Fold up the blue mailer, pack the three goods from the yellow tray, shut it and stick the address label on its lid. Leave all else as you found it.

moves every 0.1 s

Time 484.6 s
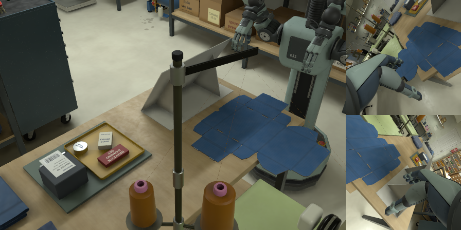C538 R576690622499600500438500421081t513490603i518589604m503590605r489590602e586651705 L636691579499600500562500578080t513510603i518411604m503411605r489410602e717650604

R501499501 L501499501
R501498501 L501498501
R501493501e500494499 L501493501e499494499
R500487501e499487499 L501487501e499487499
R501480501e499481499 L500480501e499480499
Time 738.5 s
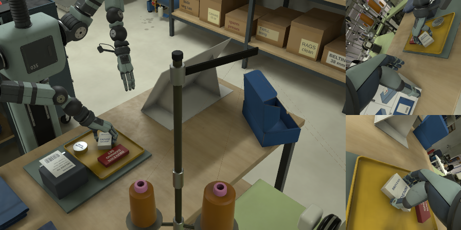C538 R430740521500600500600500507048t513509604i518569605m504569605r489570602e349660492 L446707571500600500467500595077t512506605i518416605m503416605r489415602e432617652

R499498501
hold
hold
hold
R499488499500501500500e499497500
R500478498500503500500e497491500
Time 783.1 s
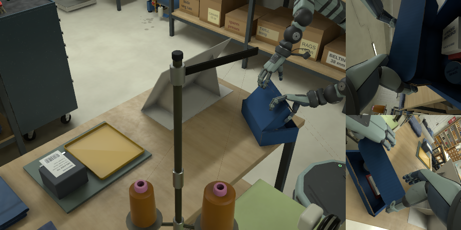C538 R598703564506600504413508450079t513494604i517585605m503586605r490587603e639635636 L598714525440577477576545453056t512495605i517427607m503425605r489425602e674634485

R504501492499510501500t500503501i501500500m500499500r500495500 Lt501496500r500503500
R504501491500510501500t500509502i500498501m500497500r500494500 Lt500498500i500500499m500503500r500504500
R504501492500509502500t500502500i500499500r500500499 Lr500504500
R503501495500506501500t500501499i500497500m500496500r500498500 Lt500501500i500499500
Ri500500499r500499500 Lt501502500i500498500
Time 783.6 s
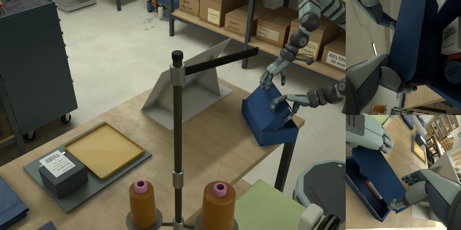C538 R599704560505600503407505464069t513500606i518581607m503583605r490582602e639634628 L598714525440577477576545453051t512492605i517428606m503429605r490431602e674634485

Ri500503498 Lt501502500m500499500
Ri500504498 Lt501502500
Ri500504498 Li500499500
Rt500504501i500506499m500499500 Lt501501500
R501500500t500512501i500502500m500497500
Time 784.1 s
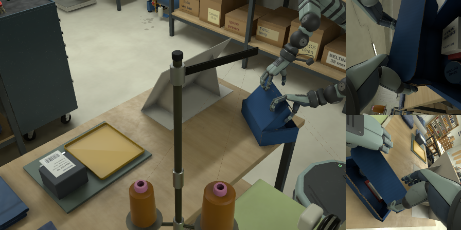C538 R599704560505600503406506465068t513500605i517580607m503580605r490581602e639634628 L598714525440577477576545453056t512495605i517425606m503428605r490431602e674634485

Rt500499500i500504499m500499500
Ri500500499m500501500 Lt501501500
hold
Ri500499499
Rt500502500i500501500m500499500
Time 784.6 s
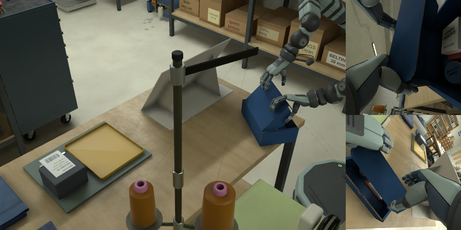C538 R599704560505600503406506465069t513499605i517582605m503580605r490581602e639634628 L598714525440577477576545453057t512497605i517425606m503428605r490431602e674634485

R501501501498500503500t500500499i500499500r500499500
R502504502496499506500t500502500i500496500m500498500r500497500
R502506503495499509500t500503500m500496500r500496500
R501506504495500510500i500496500r500496500e496508509
R501507503495500510500t500504500i500496500m500495500r500496500e496509509 L501499501
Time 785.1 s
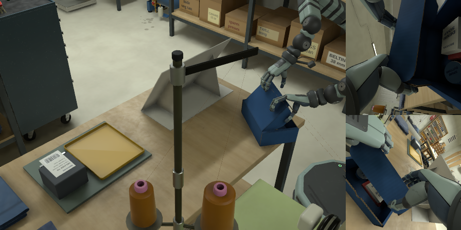C538 R599706561494600497407493464062t513502605i517578606m503576605r490577602e638635632 L598714525440577477576545453057t512497605i517425606m503428605r490431602e674634485

R501507503495499510500t499504500i500496500r500496500e496509508 L501497500499502500500
R503508503496499510500t499500500i501500500m500500499 L502495500498504500500t500501500i500499500m500499500r500499500
R504510503496500508500t500505500i500498500m500499500r500496500 L502494500498504501500
R505513503497500506500t500507500i500497500m500498500 L502495499498504501500
R505514502497500506500i500496500m500497500r500497500 L501495499498504500500i500499500m500499500r500499500
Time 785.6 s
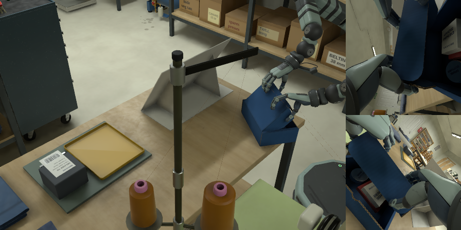C538 R599711561478597489410476465055t513506605i518575605m504574605r490571602e637639634 L598712525438576478573544448059t512498605i517425606m503427605r489431602e676633483

R504514502498499506500t500506500i500495500m500496500r500497500 L501486499498504497500t500504500i500496500m500494500r500494500e511491496
R504514502497499506500 L502469499498505493500t500508500i500492500m500490500r500488500
R504514502497500505500i500497500m500498500 L505458496500505488500t500510499i500489499m500488500r500487500
R505514502497500505500 L508459492502504486500t501508498i500491498m500489500r500489500
R505514502498500505500t500502500i500499500 L512470486504502484500t501502500i500498500m500497500r500495500
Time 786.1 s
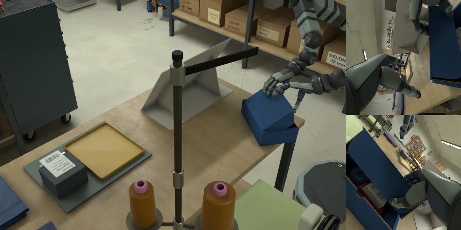C538 R601716562469594484413465465051t513508605i518573605m504571605r490569602e634643634 L600699524446582482573535441079t512507604i517414605m503416605r489418602e688622482

R505514502498500504500t500499500i500501500m500501500r500501500 L516486479507500483500m500499500r500497500
R505512501 L519496475509499483500t500497501i500503501m500503500r500501500
R505511501502500497500t500499500i500501500m500501500r500501500 L520500474509498483500t500493501i500501500m500501500
R507508501505500492500 L521500474509498483500t500497500r500501500
R509504501507502487500i500501500r500501500 L521499475509499483500t500498500i500502500m500503500r500503500
